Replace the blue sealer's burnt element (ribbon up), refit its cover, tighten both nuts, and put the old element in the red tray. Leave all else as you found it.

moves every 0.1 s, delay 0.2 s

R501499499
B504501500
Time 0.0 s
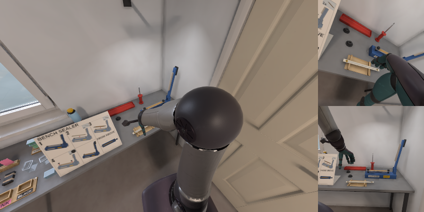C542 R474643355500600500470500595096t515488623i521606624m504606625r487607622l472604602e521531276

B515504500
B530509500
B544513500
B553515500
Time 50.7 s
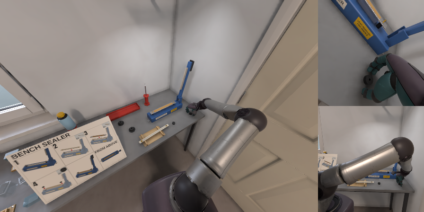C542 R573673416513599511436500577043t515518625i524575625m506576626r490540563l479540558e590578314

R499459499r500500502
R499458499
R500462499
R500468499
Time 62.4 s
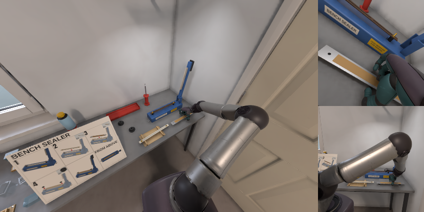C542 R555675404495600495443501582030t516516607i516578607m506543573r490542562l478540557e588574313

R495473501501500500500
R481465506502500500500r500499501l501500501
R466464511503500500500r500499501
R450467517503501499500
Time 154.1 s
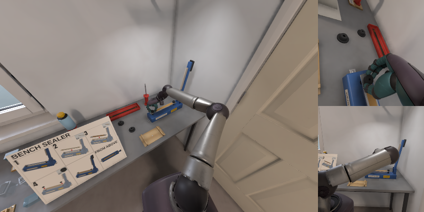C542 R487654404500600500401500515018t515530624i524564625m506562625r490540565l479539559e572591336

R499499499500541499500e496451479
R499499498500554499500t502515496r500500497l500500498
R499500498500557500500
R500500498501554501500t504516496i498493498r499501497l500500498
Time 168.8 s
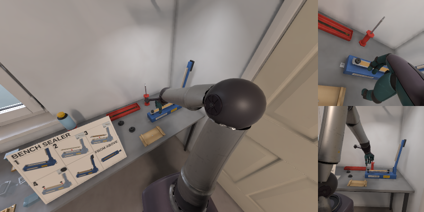C542 R501630383500600500476500597046t515516624i524578625m506577625r490541566l479539560e537532286

hold
hold
hold
hold
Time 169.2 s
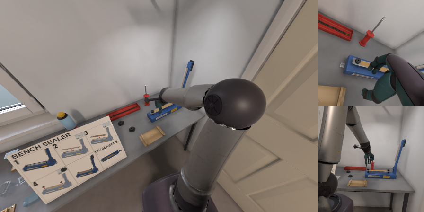C542 R501630383500600500476500597046t515516624i524578625m506577625r490541566l479539560e537532286

done
